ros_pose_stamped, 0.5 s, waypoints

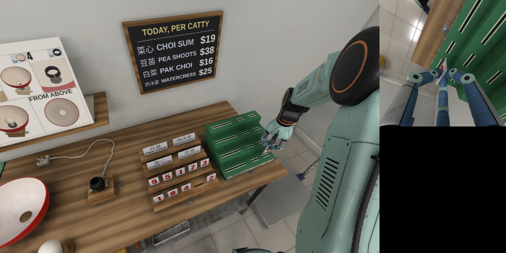R 410 -231 929, -1 1 -100, 98 20 -1, 0, tips 0 -10 147, 6 4 146, -5 5 146. Base. Head -10 48. Camera 49 195 1535, 66 -12 -74, -18 -98 0
pose: {position: {x: 0.4101, y: -0.2312, z: 0.9290}, orientation: {x: -0.633, y: -0.774, z: 0.002, w: 0.007}}
gripper: {position: 0.0001}
thumb: {thumb_x: 0.0000, thumb_y: -0.0100, thumb_z: 0.1465}
index: {index_x: 0.0057, index_y: 0.0044, index_z: 0.1459}
middle: {middle_x: -0.0053, middle_y: 0.0046, middle_z: 0.1458}
base: {forward: 0.0000, left: 0.0000, turn_left: 0.000}
head: {pan: -0.181, tilt: 0.840}

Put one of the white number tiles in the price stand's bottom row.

pose: {position: {x: 0.4143, y: -0.2494, z: 0.9044}, orientation: {x: -0.631, y: -0.776, z: 0.004, w: 0.003}}
gripper: {position: 0.0080}
thumb: {thumb_x: 0.0000, thumb_y: 0.0068, thumb_z: 0.1373}
index: {index_x: -0.0128, index_y: -0.0072, index_z: 0.1317}
middle: {middle_x: 0.0127, middle_y: -0.0069, middle_z: 0.1325}
base: {forward: 0.0004, left: -0.0005, turn_left: 0.000}
head: {pan: -0.181, tilt: 0.842}
